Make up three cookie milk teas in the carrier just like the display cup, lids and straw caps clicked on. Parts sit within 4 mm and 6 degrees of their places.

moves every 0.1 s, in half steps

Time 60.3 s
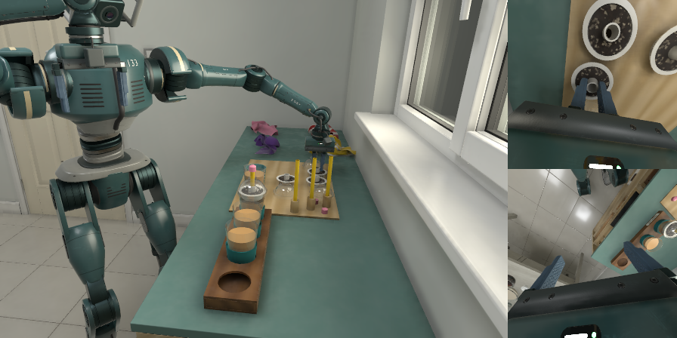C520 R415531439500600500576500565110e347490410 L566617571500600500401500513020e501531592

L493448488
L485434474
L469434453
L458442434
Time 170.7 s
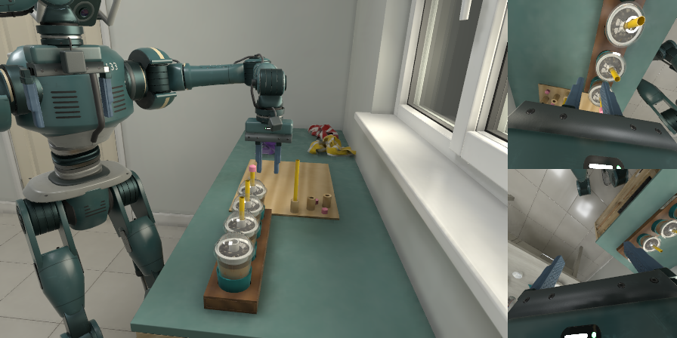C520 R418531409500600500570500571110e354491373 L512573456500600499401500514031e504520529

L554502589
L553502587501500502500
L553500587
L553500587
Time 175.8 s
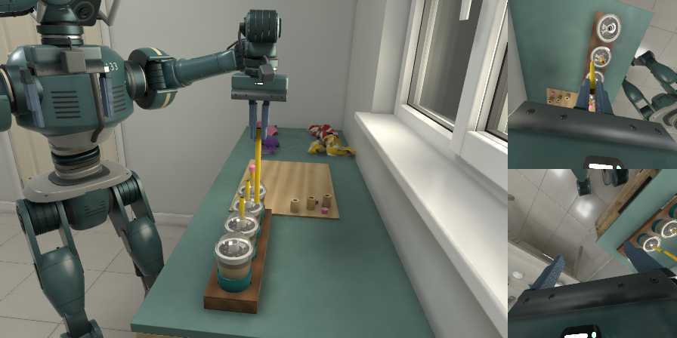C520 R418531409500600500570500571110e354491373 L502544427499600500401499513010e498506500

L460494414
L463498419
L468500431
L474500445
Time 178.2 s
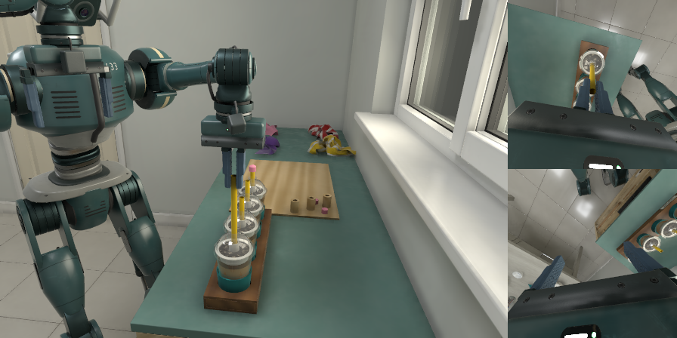C520 R418531409500600500570500571110e354491373 L491563403500600500401500514010e488513478

L498574501
L500568500
L500556500
L500544500
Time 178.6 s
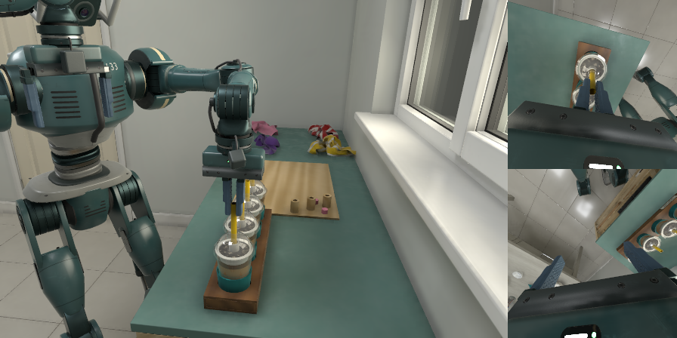C520 R418531409500600500570500571110e354491373 L491577403499600499401499513010e490521479

L500536500
L500526500
L498518501
hold
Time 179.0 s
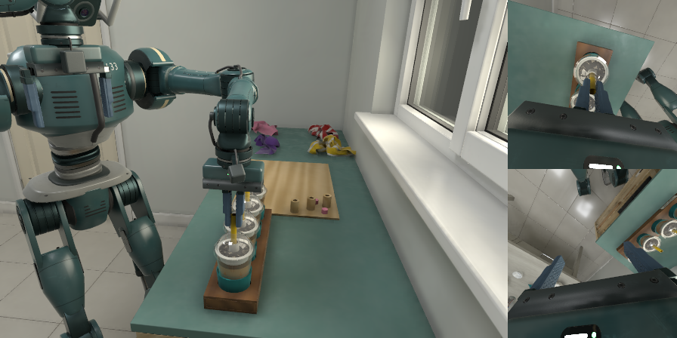C520 R418531409500600500570500571110e354491373 L491582403499600499401500513010e490524479

hold
hold
L502506499
L502512499
L500514500
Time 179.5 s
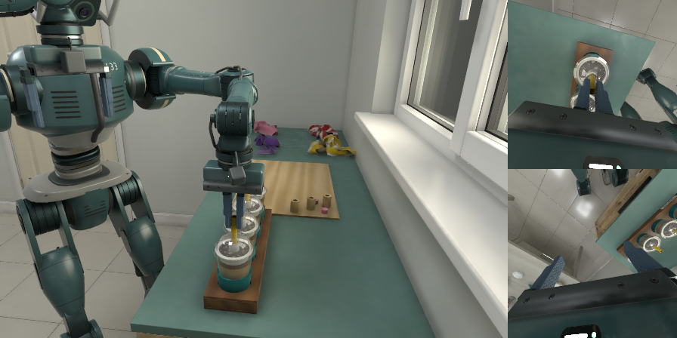C520 R418531409500600500570500571110e354491373 L491583403499600499401500513010e490525479

L500510500500500500517
hold
hold
hold
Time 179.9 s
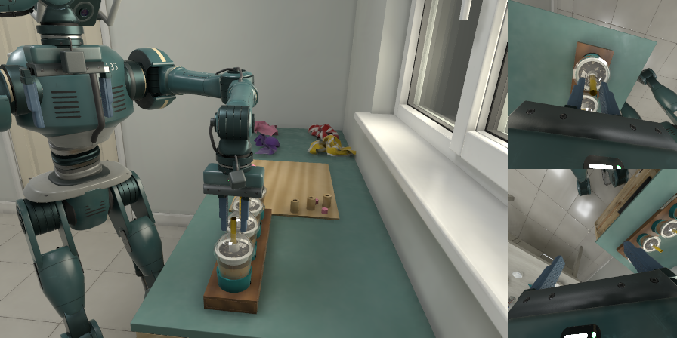C520 R418531409500600500570500571110e354491373 L491585403499600499401500513027e490525479

L500500500
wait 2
L500486500
L501470502
L510450513
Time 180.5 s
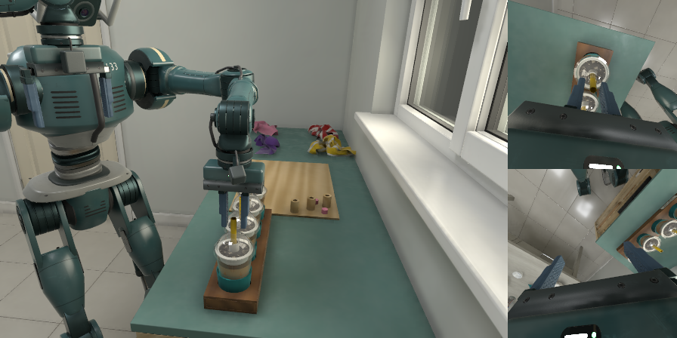C520 R418531409500600500570500571110e354491373 L491582404499600499401500513027e490524479

L522442529500496500500e518466534
L543460556500492500500e531470556
L558490577500490500512
L563508586500488500500
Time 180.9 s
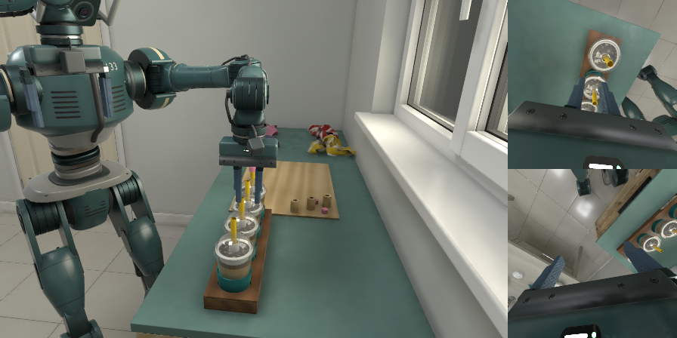C520 R418531409501600500570500571110e354491373 L500574415500600499400500508031e497519491

L563518586500488500500
L561528582501488502500
L561536582501488502500
L560540581502490499500
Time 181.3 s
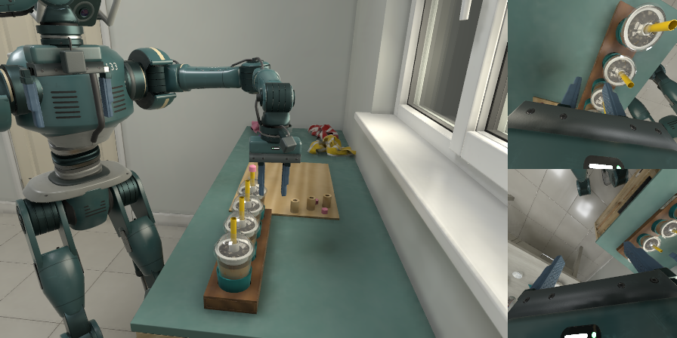C520 R418531409500600500570500571110e353491373 L513579433499600498400499499039e503521509

L560542581502490499500
L559540579500488500500
L562542579500488500500
L562542579500490500500
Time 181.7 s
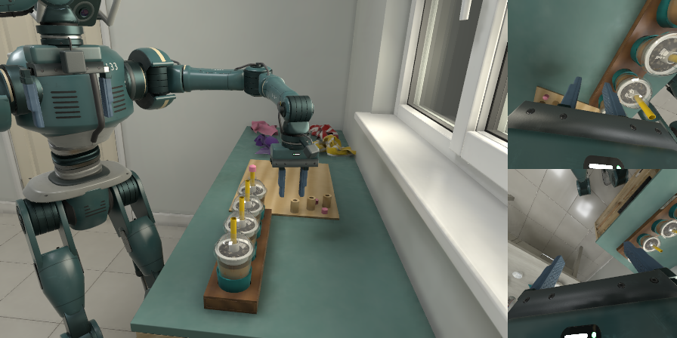C520 R418531409500600500570500571110e354491373 L527588451500600499400500491039e504526523

L560542581500490500500
L560540581502488499500
L560542581502488499500
L560542581500488500500
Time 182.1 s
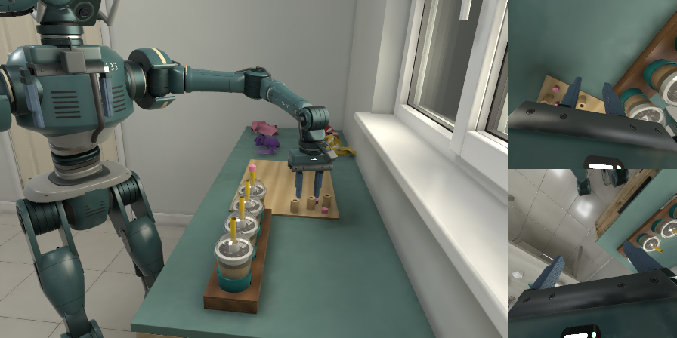C520 R418531409500600500570500571110e354491373 L541598469500600499402500482039e504529534

L560540581500490500500e497508525
L558538577500490500500
L554536570500490500500
L546532561502492499500
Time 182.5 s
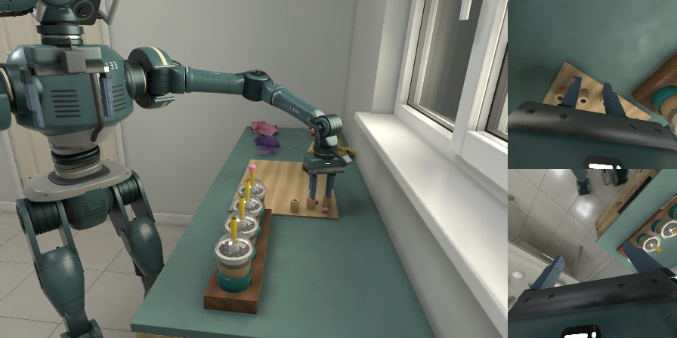C520 R418531409500600500570500571110e354490373 L553607486499600499403499474039e503532538

L538524547501492497500
L527516533
L516512523500498500500
L508506509500498500500
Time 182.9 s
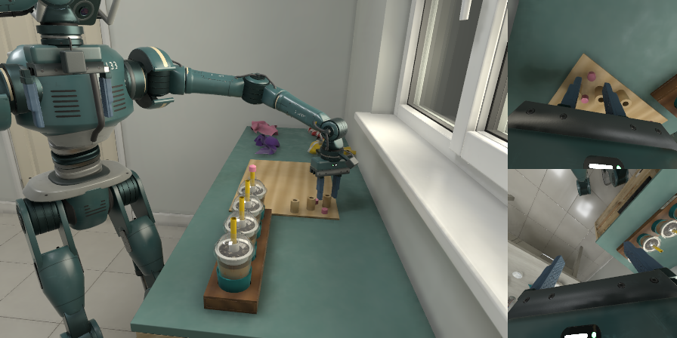C520 R418531409500600500570500571110e354490373 L560611494500600499404500471039e502534538

hold
hold
L498508501
L497520502
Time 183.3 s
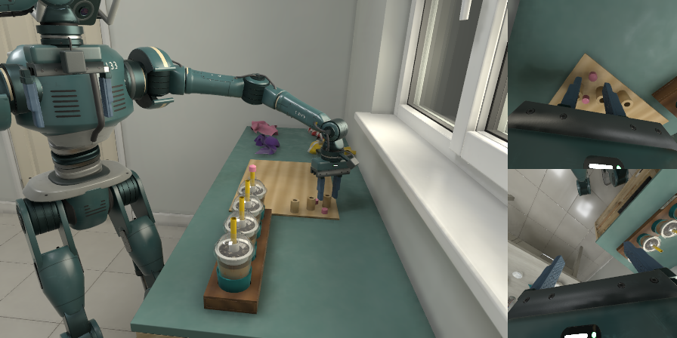C520 R418531409500600500570500571110e354490373 L560612495500600499405500470039e502534538

L497532502
L497540502
L497540499
L500534500
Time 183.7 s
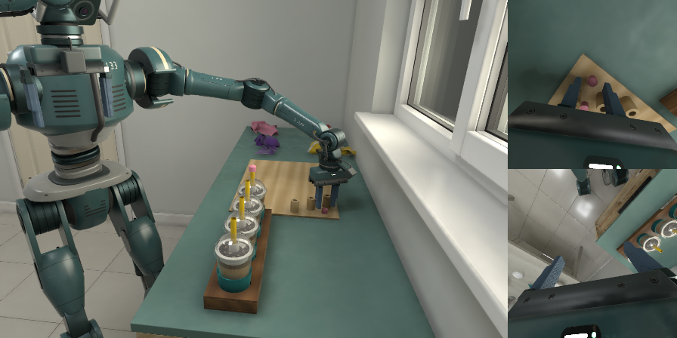C520 R418531409500600500570500571110e354490373 L559620495500600500405500470039e502538536

L500522500
L500514500
hold
L500502500
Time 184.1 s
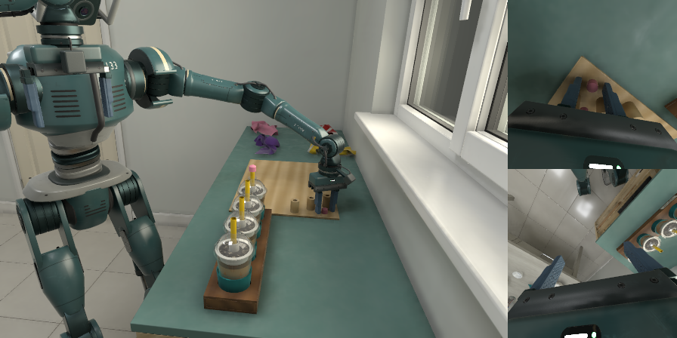C520 R418531409500600500570500571110e354490373 L559623495500600500405500470039e502540535

L500500500500500500460
hold
hold
hold
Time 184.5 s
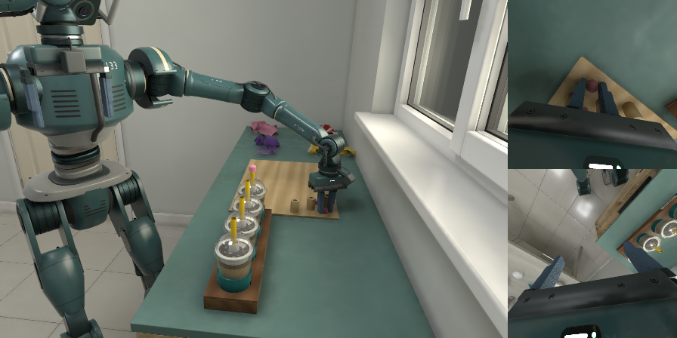C520 R418531409500600500570500571110e354490373 L559623495500600499405500470019e502540535

hold
hold
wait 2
L500486500
L497468499
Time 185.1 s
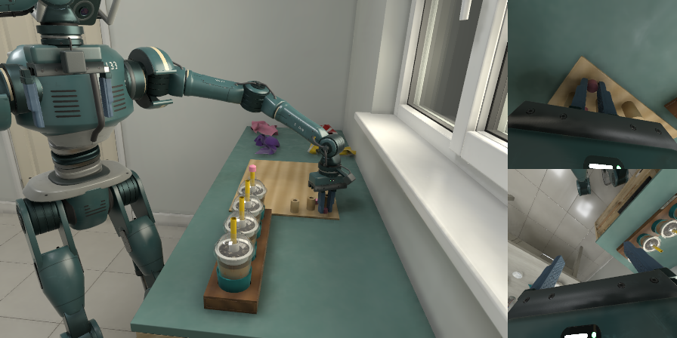C520 R418531409500600500570500571110e354490373 L559622495500600500405500470019e502539536

L484448489500504500500
L468432477500508500500
L448432464500510500500
L429440452501512502500
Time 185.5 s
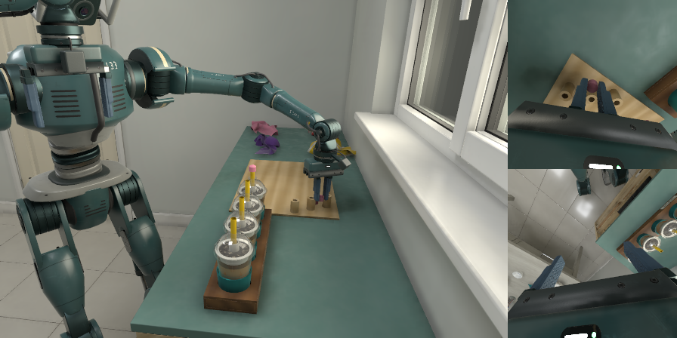C520 R418531409500600500570500571110e354490373 L552609490501600499403501475019e502533542

L423442446501516502500
L423442446501516502500e500476507
L422444444499516503500e502476499
L420444445499516503500e503478493
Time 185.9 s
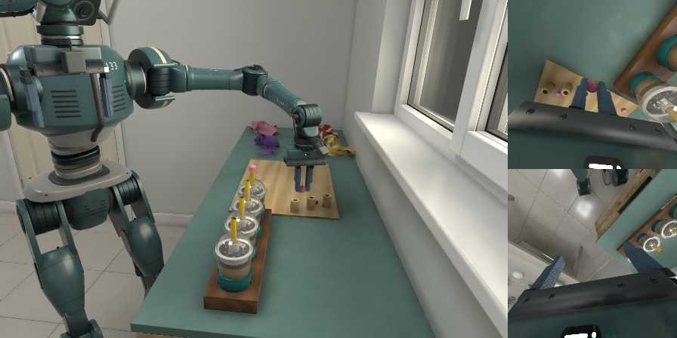C520 R418531409500600500570500571110e354490373 L535596478500600500401500487019e501528545

L420442445500516500500
L423444446500516500500
L424442443501516502500
L423444446501516502500
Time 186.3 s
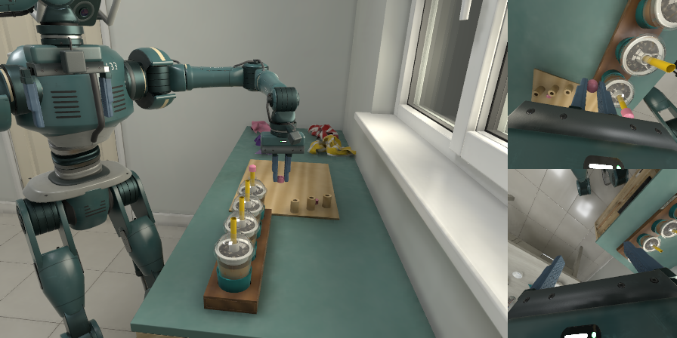C520 R418531409500600500570500571110e354490373 L518583466501600500400501499019e503524540

L424446448501514502500
L431448451500514500500
L441456456500512500500
L452466466500510500500e502478464
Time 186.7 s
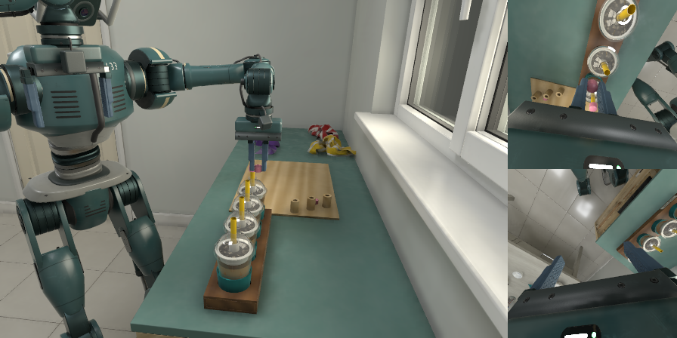C520 R418531409500600500570500571110e354490373 L503572456501600500400501509019e504520531

L468478477501508502500
L479486485
L489494493
hold
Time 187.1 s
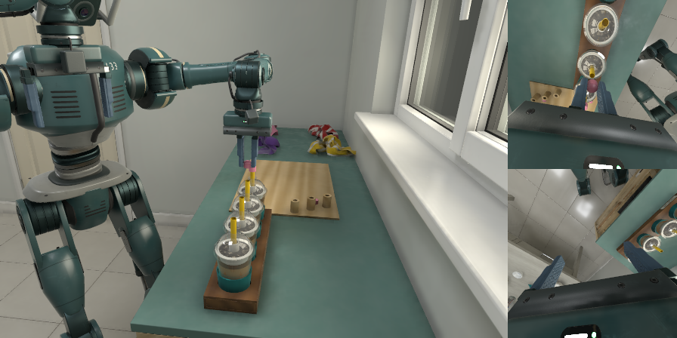C520 R418531409500600500570500571110e354490373 L497569452500600501401500513019e504517527

hold
hold
L502510499
L503520498
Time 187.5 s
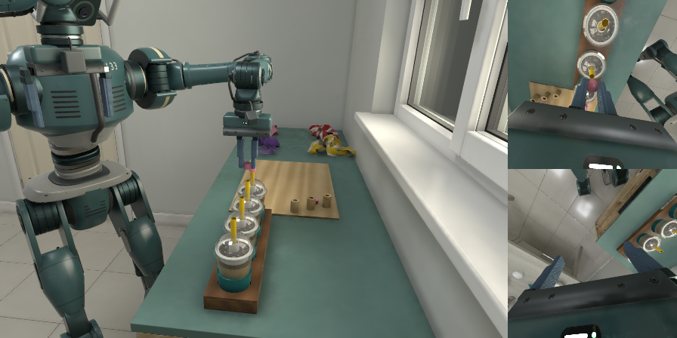C520 R418531409500600500570500571110e354490373 L497570452500600500401500513019e504518527

L503528498
L502530499
L500528500
L500524500
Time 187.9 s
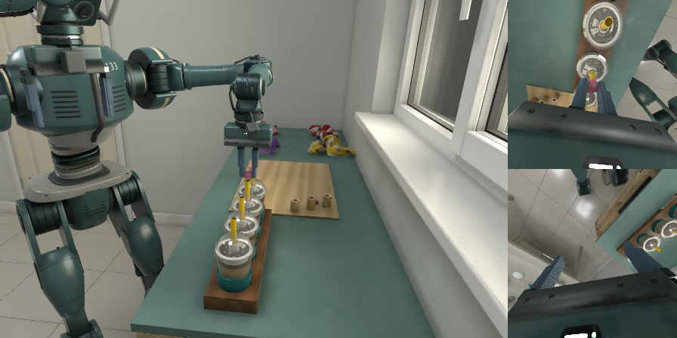C520 R418531409500600500570500571110e354490373 L498576452500600501401500513019e504520526

L501520502
L500518500
L500514500
L500512500
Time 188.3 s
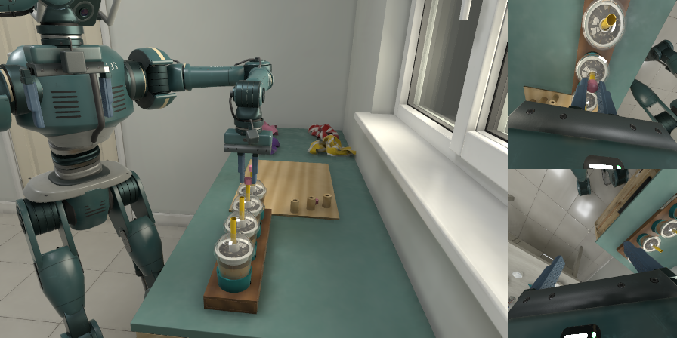C520 R418531409500600500570500571110e354490373 L498580452500600500401500513019e504522526

L500508500
L500506500
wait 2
L500510500
L501516502
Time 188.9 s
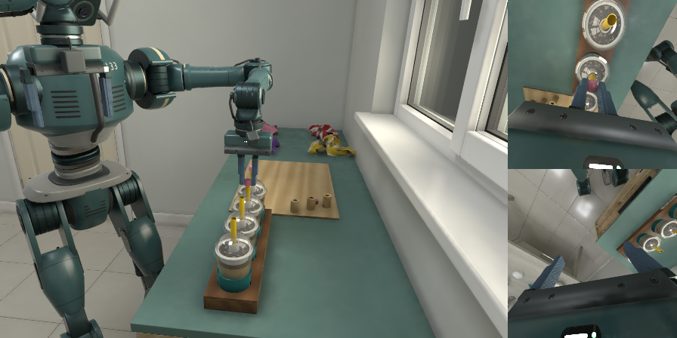C520 R418531409501600500570500571110e354490373 L498581451500600500401500513019e504522526

L499520503500500500500
L499522503
L502524503
L502526503
hold
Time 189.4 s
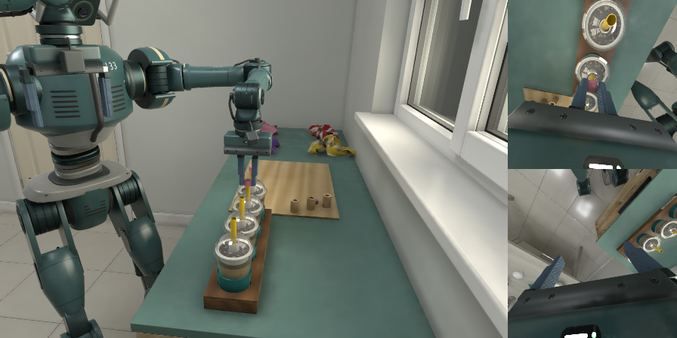C520 R418531409501600500570500571110e354490373 L498581451501600499401501513019e504523527

L500526504
hold
hold
L500514504
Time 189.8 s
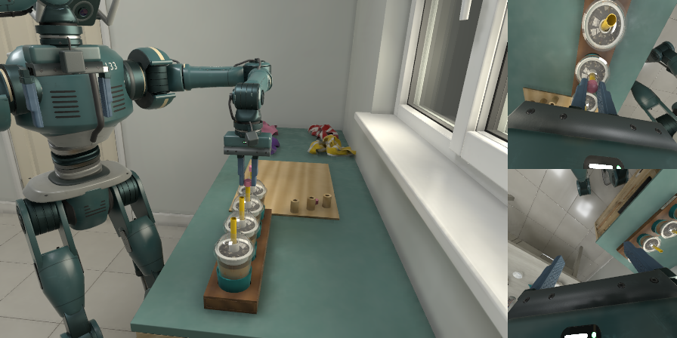C520 R418531409501600500570500571110e354491373 L498581451501600499401501513019e504523527

L501504502
L501502502
L500500500501500502517
hold
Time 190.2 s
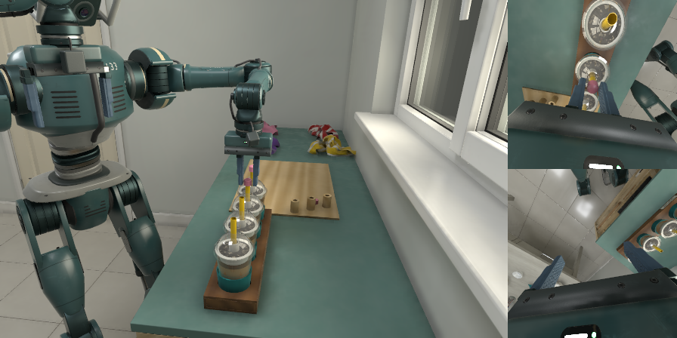C520 R418531409500600500570500571110e354491373 L498581452500600500401500513029e504523527

L500500500
hold
hold
hold
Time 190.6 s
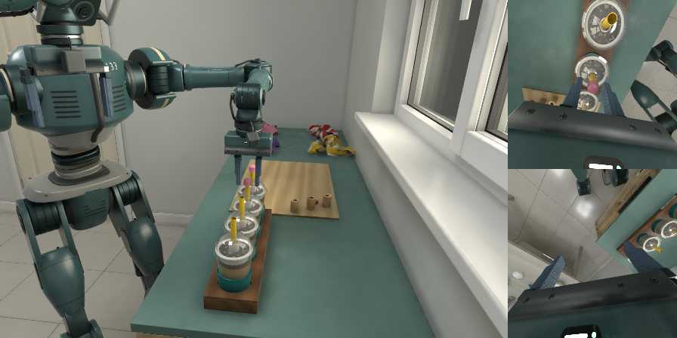C520 R418531409500600500570500571110e354490373 L498581452500600500401500513036e504523527

L500488500
L503474501
L514460515500498500500
L529458532500494500500
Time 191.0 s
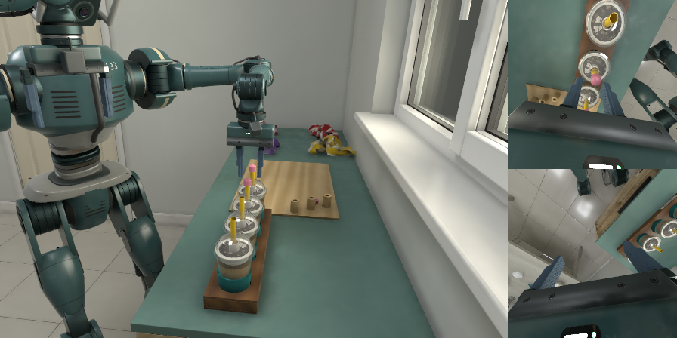C520 R418531409500600500570500571110e354490373 L500574454500600500401500512036e504521528

L547484551500490500500
L561516563500486500504e492504563
L565538569500486500500e489510560
L564544567500486500500
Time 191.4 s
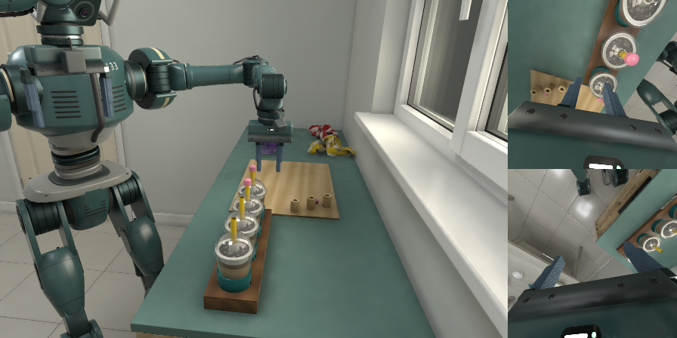C520 R418531409500600500570500571110e354491373 L513578468500600500400500502040e502521541

L563548565502486499500
L563546565502488499500
L563546565500488500500
L564546567499486498500
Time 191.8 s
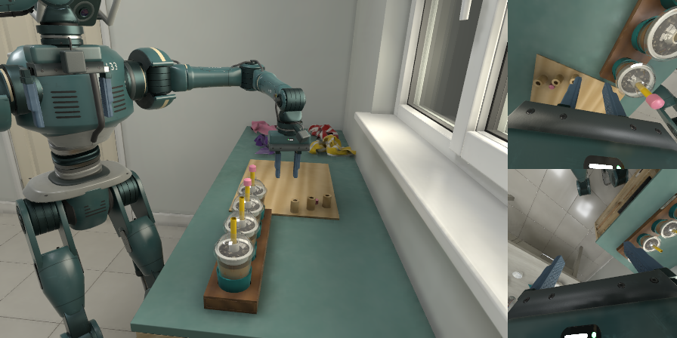C520 R418531409500600500570500571110e354491373 L527589482500600500400500492040e499525551

L564548567499486498500
L564548567500486500500
L563546565500486500500
L561544563502486499500
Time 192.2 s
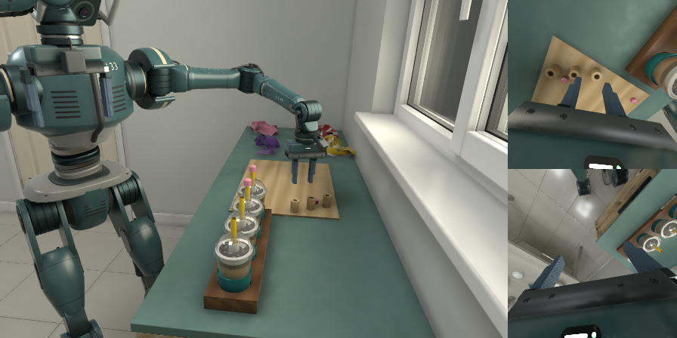C520 R418531409500600500570500571110e354491373 L541599497500600500402500481040e497528556

L558544561501488497500
L553540557499488498500e502502499
L546536549500490500500e501504495
L536528537500492500500e502506492
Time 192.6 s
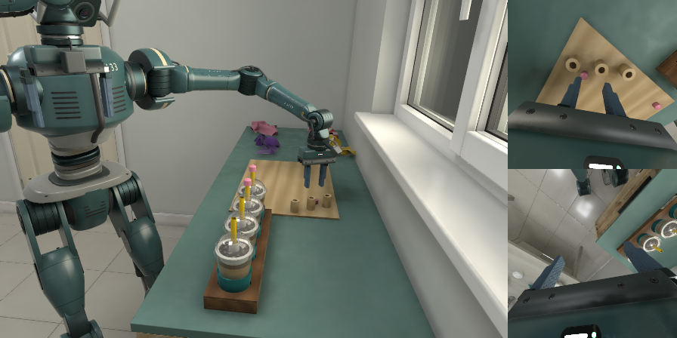C520 R418531409500600500570500571110e354491373 L552608509500600500404500473040e497530555

L523522523e502506492
L515514514501496497500
hold
L502502503
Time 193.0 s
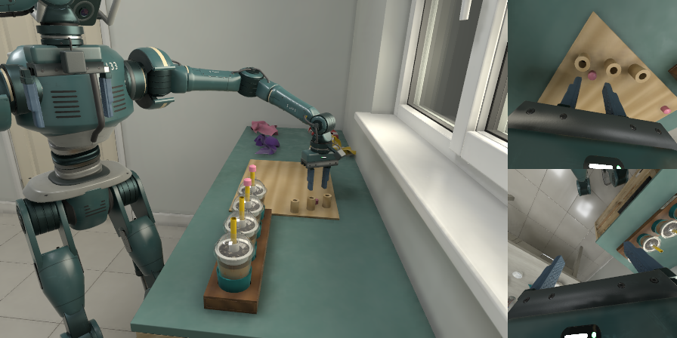C520 R418531409500600500570500571110e354490373 L555610511501600500404501470040e498531554

hold
hold
L500508500
L500520500
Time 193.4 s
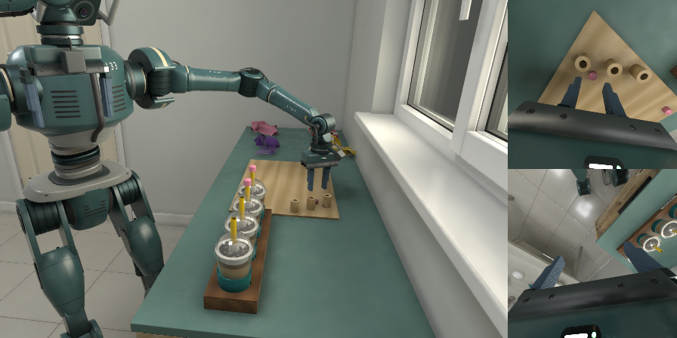C520 R418531409500600500570500571110e354490373 L555612512501600500405501470040e498531554

L500534500
L498544501
L498542501
L500536500
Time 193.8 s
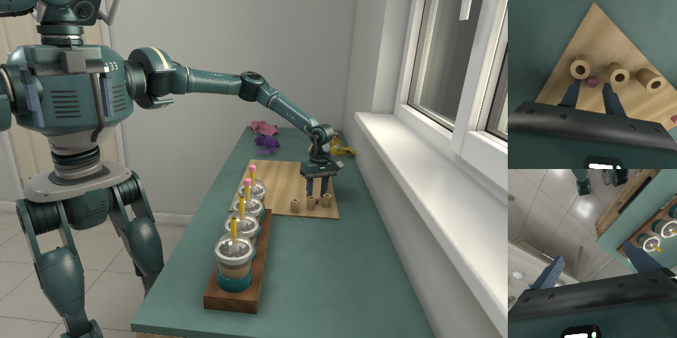C520 R418531409500600500570500571110e354490373 L555620512501600500404501470040e499534552

L500524500
L500516500
hold
hold
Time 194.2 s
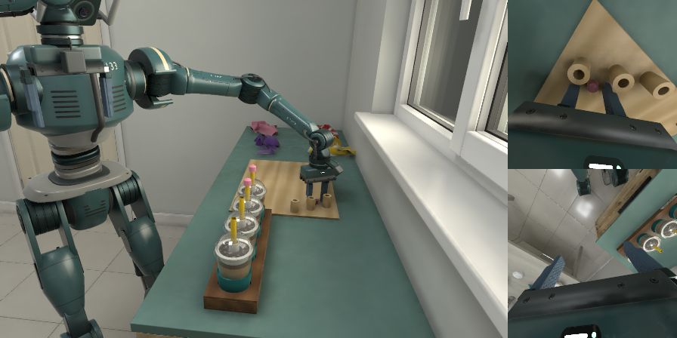C520 R418531409500600500570500571110e353490373 L555623512501600500404501470040e499535550

L500500500500500500460
hold
hold
hold
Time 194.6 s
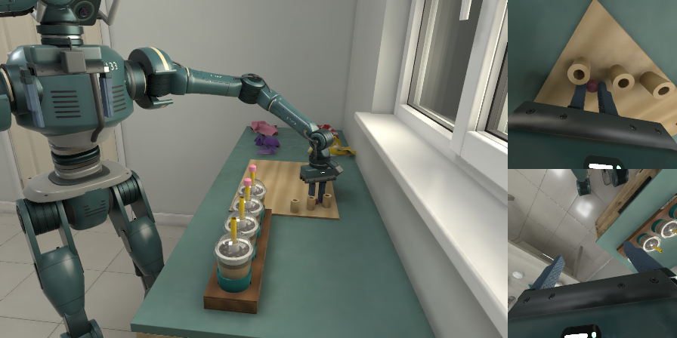C520 R418531409500600500570500571110e354490373 L555623512501600500404501470019e499535550

hold
hold
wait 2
L500486500
L500470500
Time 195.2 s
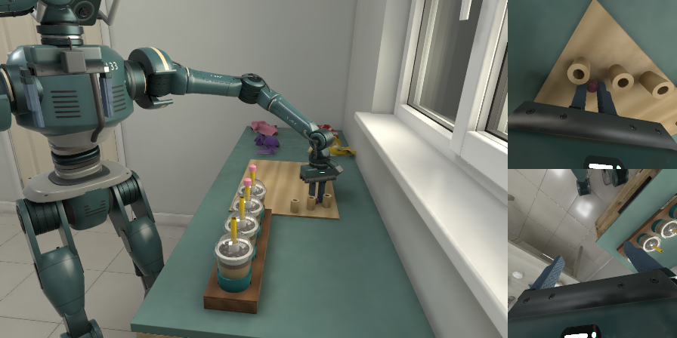C520 R418531409500600500570500571110e354490373 L555622512501600500404501471019e499535551

L498446497
L494428490500502500500
L476426468501506502500
L460438445501508502500
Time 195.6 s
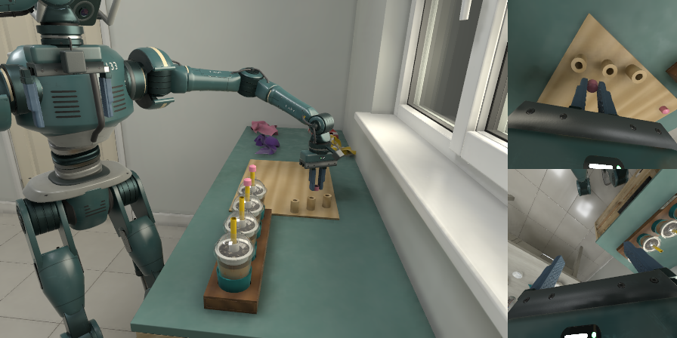C520 R418531409500600500570500571110e354490373 L552609509501600500404501472019e498530555

L451446429500510500500
L445454424499512503500
L444458422499512503500
L444458422500512500500e512486474
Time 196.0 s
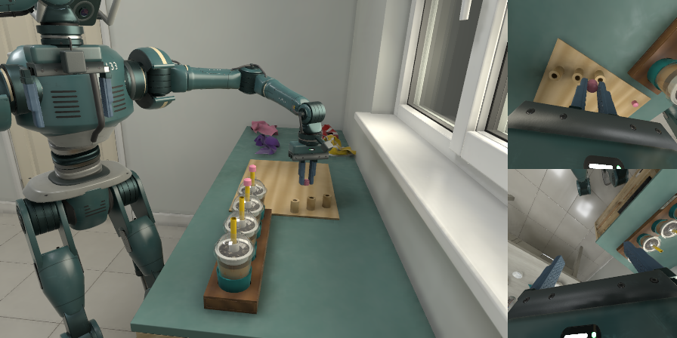C520 R418531409500600500570500571110e354490373 L541597492500600500402500481019e499528553

L445458424500512500500e512484469
L444456422500512500500e513486464
L444458422499510503500e513488455
L445458424499510503500e513488452
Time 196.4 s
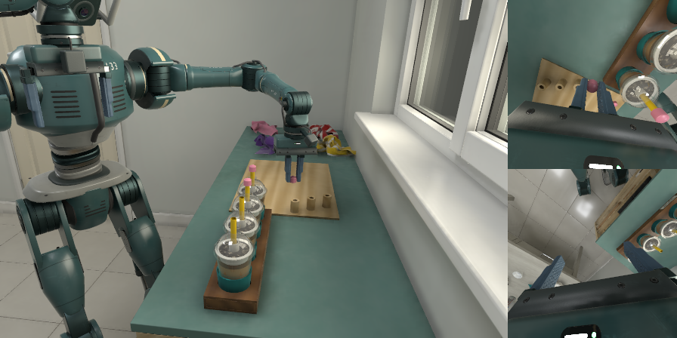C520 R418531409500600500570500571110e354490373 L528588475500600500401500489019e501525545

L445456424500512500500e512484446
L444456422500512500500
L445458424500512500500
L445456421500512500500
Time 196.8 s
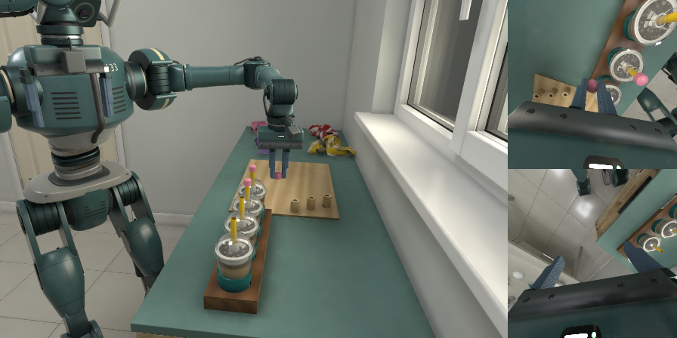C520 R418531409500600500570500571110e354491373 L516578458500600500400500498019e504521532

L444462422499512503500
L443466420498512501500
L445476424500512500500
L447482427500510500500
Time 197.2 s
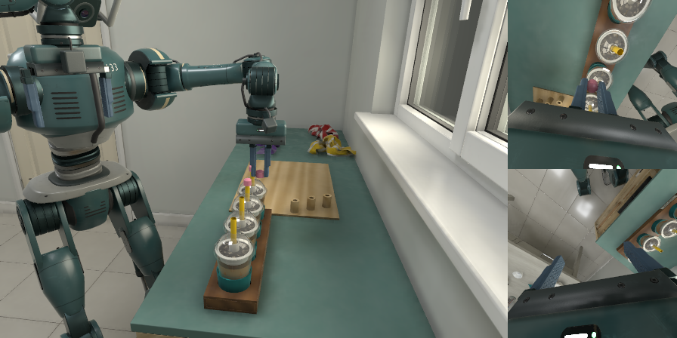C520 R418531409500600500570500571110e354491373 L503571440500600500400500508019e503518516

L456488438500508500500
L466490451498508501500
L477492465498506501500
L485496479
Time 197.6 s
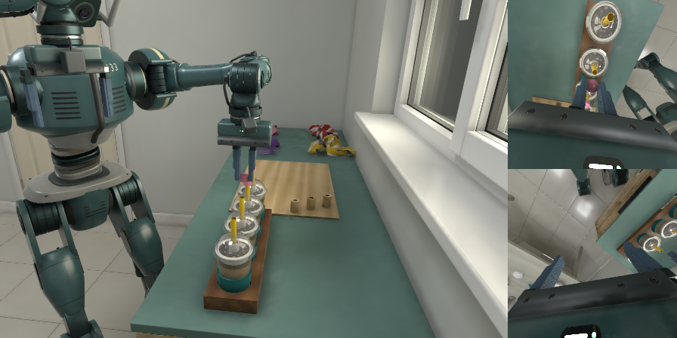C520 R418531409500600500570500571110e354491373 L495568429499600500401499513019e501517504

L492498491
hold
hold
L500510500
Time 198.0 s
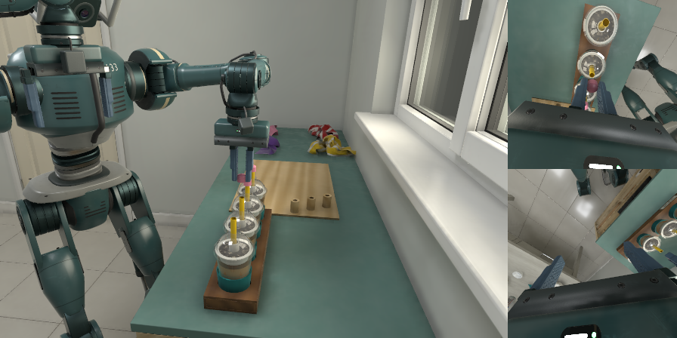C520 R418531409500600500570500571110e354491373 L494568428499600500401499513019e501517503

L502522499e501502502
L502530499
L501530497
L500530500
